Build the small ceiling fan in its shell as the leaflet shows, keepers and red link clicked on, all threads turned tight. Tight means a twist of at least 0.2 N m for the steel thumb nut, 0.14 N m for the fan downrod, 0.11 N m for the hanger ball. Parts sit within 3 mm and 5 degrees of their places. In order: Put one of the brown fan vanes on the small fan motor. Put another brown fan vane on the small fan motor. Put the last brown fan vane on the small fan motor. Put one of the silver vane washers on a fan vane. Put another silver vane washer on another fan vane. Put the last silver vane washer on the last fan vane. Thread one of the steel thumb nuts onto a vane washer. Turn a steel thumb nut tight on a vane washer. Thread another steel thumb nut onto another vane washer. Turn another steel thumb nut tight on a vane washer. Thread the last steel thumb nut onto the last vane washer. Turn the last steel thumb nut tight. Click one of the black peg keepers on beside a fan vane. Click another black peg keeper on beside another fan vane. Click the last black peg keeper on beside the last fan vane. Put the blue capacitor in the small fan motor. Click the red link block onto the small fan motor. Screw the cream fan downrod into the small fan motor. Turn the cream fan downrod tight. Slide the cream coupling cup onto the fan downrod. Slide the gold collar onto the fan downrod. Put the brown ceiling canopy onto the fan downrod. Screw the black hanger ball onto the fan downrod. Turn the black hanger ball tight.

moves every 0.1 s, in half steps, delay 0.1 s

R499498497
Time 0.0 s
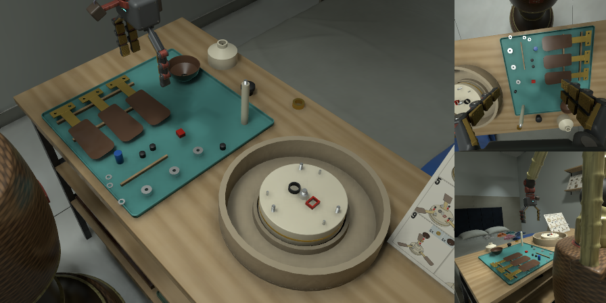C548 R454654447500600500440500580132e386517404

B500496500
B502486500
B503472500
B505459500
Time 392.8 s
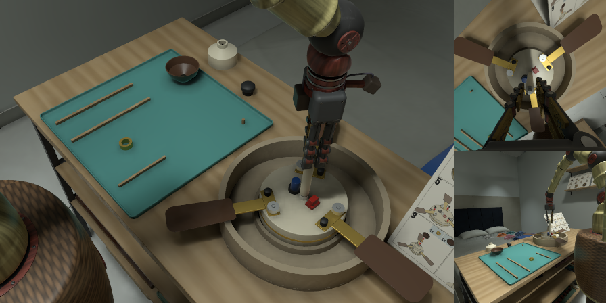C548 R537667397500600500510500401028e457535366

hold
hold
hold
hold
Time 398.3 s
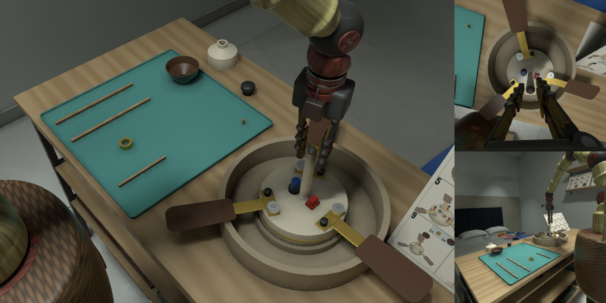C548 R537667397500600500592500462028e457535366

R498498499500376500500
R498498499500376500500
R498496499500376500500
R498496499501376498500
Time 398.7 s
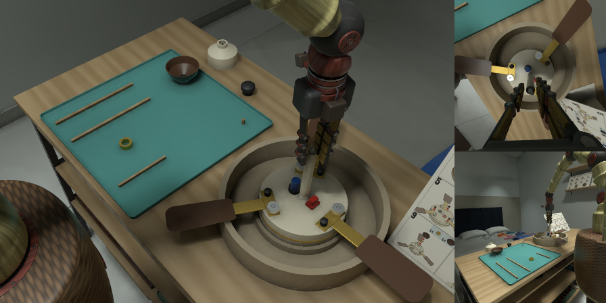C548 R537667397500600500588500547028e458535366

R498496499501376498500
R496496498500376500500
R498496499498376499500
R498498499498376499500
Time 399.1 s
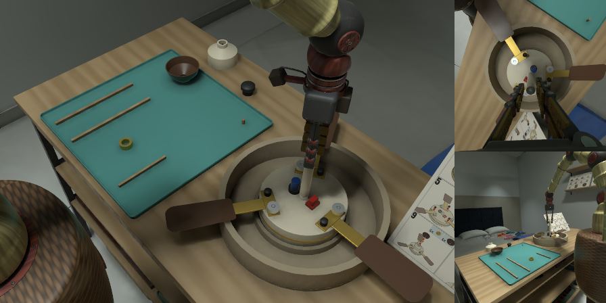C548 R537667397500600500519500598028e457535366

R498498499500376500500
R498496499500376500500
R498496499500376500500
R498496499500376500500
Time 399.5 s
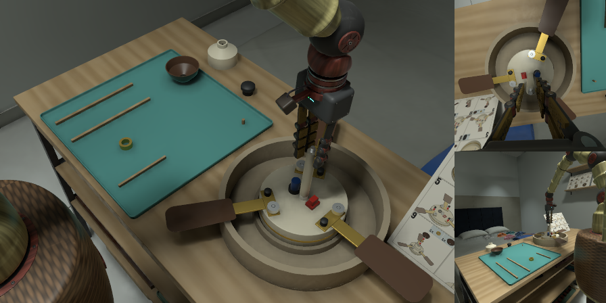C548 R537667397500600500436500577028e457535366

R498496499500376500500
R498496499501376498500
R497496501501376498500
R496498498498376499500
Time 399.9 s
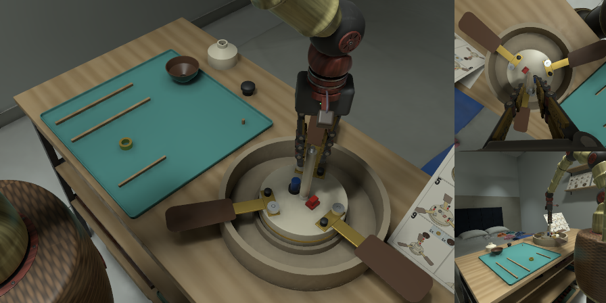C548 R537667397500600500400500499028e457535366

R498498499498376499500
R497498501500376500500
R497496501500376500500
R496496498501376498500
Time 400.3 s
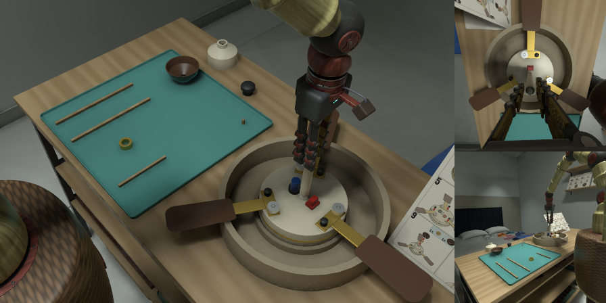C548 R537667397500600500438500422028e458536367

R496496498501376498500
R498496499500404500500
R498496499500450500500
hold
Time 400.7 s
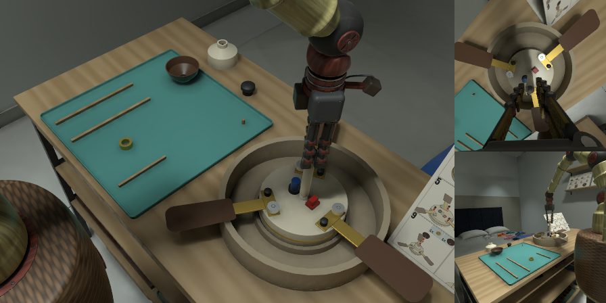C548 R537667397500600500508500400028e457535366

hold
R498496499
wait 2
R498498499
R498500499
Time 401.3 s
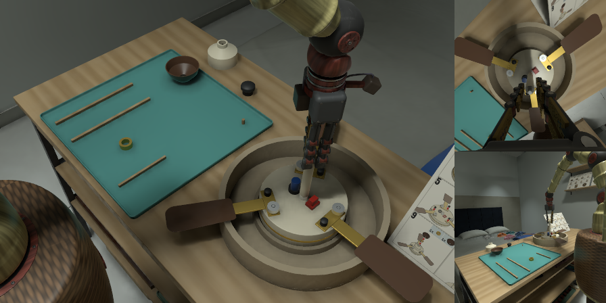C548 R537667397500600500510500400028e457535366

hold
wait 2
R497496501500500500472
hold
R498496499
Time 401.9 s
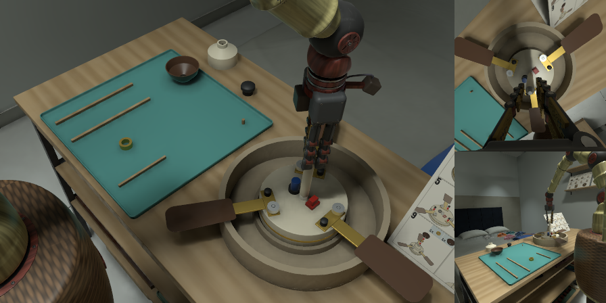C548 R537668397500600500510500400028e457536366

hold
hold
hold
hold
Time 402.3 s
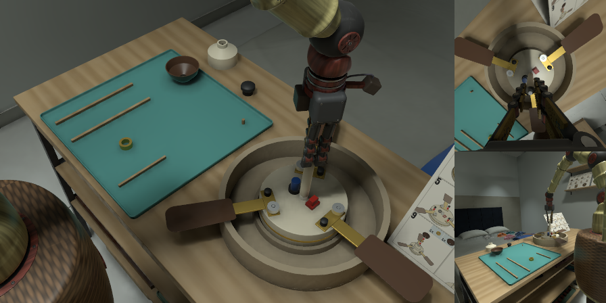C548 R537668397500600500510500400019e457536366

hold
R498496499500508500500
R498496499500548500500
R498496499500594500500
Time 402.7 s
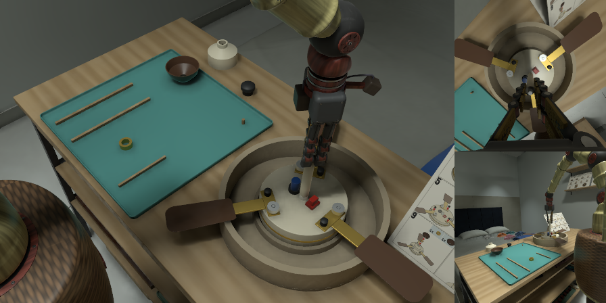C548 R537668397500600500505500400018e457536366

R498496499500618500500
R498496499500624500500
R496496498500624500500
R496496498500624500500
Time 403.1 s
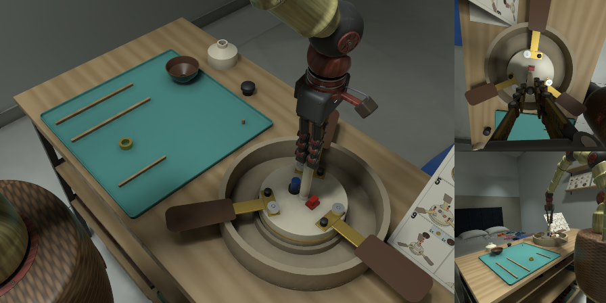C548 R537668397500600500429500429018e457536367

R496496498502624501500
R496496498502624501500
R496496498500624500500
R496496498500624500500
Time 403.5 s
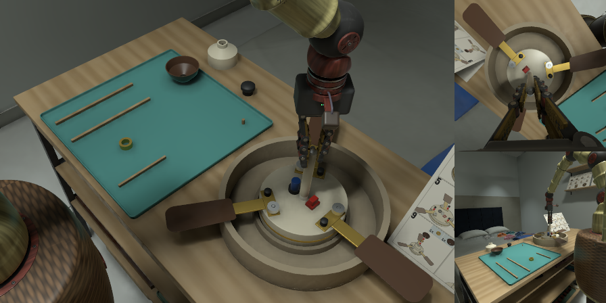C548 R537668397500600500400500510018e457536366

R496496498500624500500
R496496498502624501500
R496496498502624501500
R496496498502624501500
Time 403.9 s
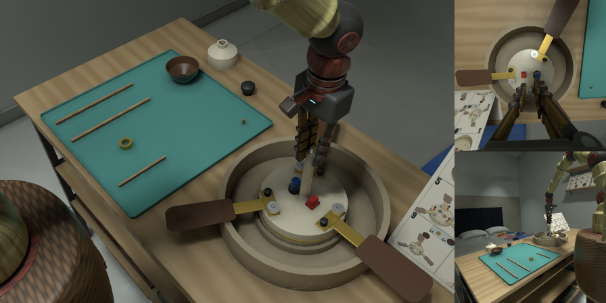C548 R537668397500600500444500583018e457536366

R496496498500624500500
R496496498500624500500
R496496498502624501500
R498496499502624501500
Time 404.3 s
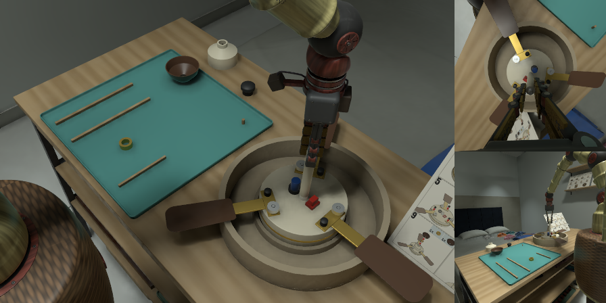C548 R537668397500600500529500596018e457535366

R498496499502624501500
R498496499500624500500
R498496499500626500500
R498496499502626501500
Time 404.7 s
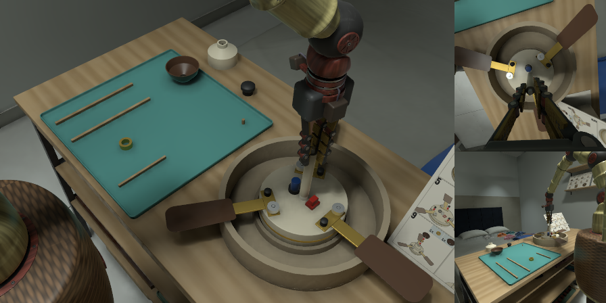C548 R537668397500600500593500538018e457536366

R498496499502624501500
R498496499500624500500
R498496499500624500500
R498496499500616500500
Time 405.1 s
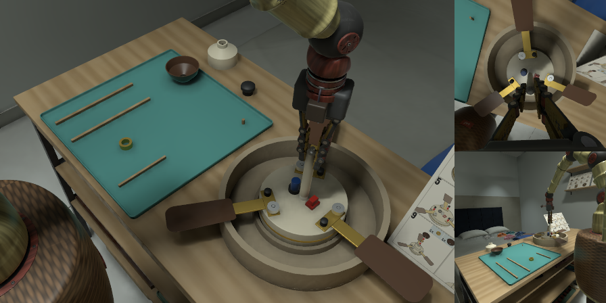C548 R537668397500600500588500452018e457536366

R498496499500574500500
R498496499500530500500
hold
hold
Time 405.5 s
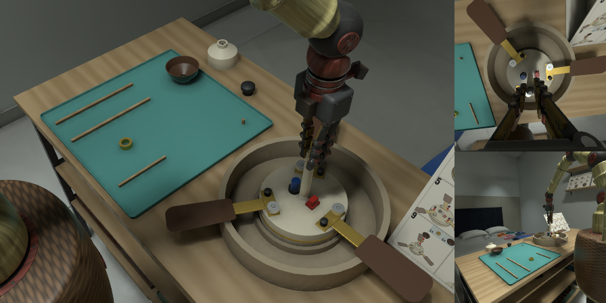C548 R537668397500600500558500419018e457536367

R498496499500500500510
hold
hold
hold
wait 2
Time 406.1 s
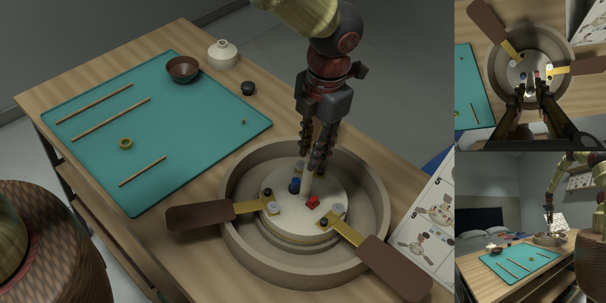C548 R537668397500600500558500419028e458536367

R496496498500492500500
R496496498500452500500
R498496499500410500500
R498498499500388500500
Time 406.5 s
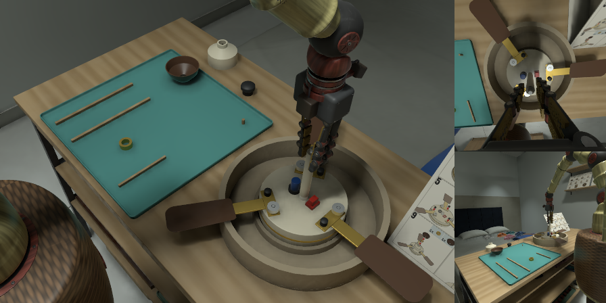C548 R537668397500600500568500427028e457536367

R498498499500384500500
R496498498500384500500
R496496498500382500500
R498496499500382500500
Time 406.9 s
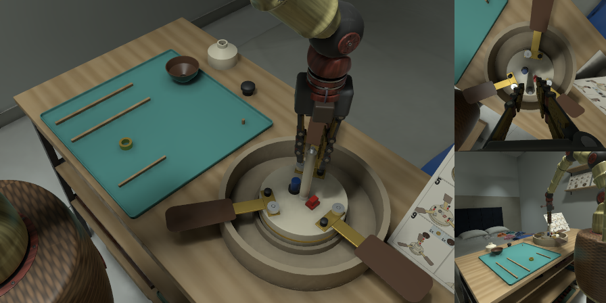C548 R537668397500600500600500499028e458536367

R498496499500382500500
R498496499500384500500
R498496499500384500500
R498496499500384500500
